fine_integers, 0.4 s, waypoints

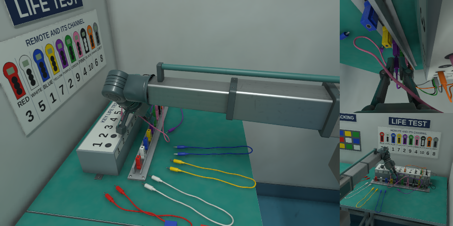R 278 770 85, 54 -20 -82, 34 94 0, 10. Base. Camera -385 571 538, 83 15 -53, 16 -99 -4
27845,76998,8508,4372,24943,-1436,1032,0,0,0

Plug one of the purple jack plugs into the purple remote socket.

27868,77082,7043,4375,25009,-1449,0,-19,0,0
